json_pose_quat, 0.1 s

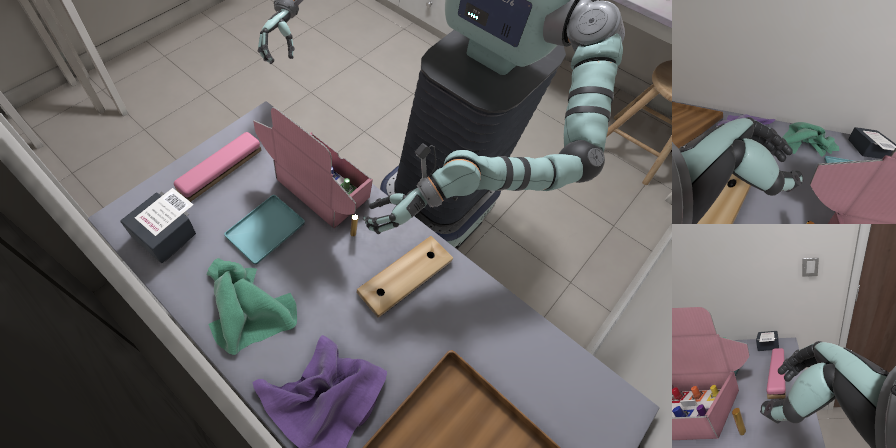R 524 -336 210, 31 68 -67, 93 -36 6, 39, tips 13 13 104, 18 65 105, 4 65 105. L 698 138 180, 34 -74 -57, -91 -42 0, 24, tips 13 -21 104, 18 -57 105, 4 -58 105. Base. Camera 1132 429 988, -38 -34 -86, -70 72 3
{"right": {"position": [0.524, -0.336, 0.210], "rotation": [0.207, -0.747, -0.525, -0.352], "gripper": 0.039, "thumb": [0.013, 0.013, 0.104], "index": [0.018, 0.065, 0.105], "middle": [0.004, 0.065, 0.105]}, "left": {"position": [0.698, 0.138, 0.180], "rotation": [0.248, 0.745, -0.480, 0.390], "gripper": 0.024, "thumb": [0.013, -0.021, 0.104], "index": [0.018, -0.057, 0.105], "middle": [0.004, -0.058, 0.105]}, "base": [0.000, 0.000, 0.000]}

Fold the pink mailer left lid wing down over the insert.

{"right": {"position": [0.531, -0.326, 0.218], "rotation": [0.248, -0.741, -0.491, -0.385], "thumb": [0.012, 0.013, 0.105]}, "left": {"position": [0.697, 0.138, 0.180], "gripper": 0.023, "middle": [0.004, -0.057, 0.105]}}
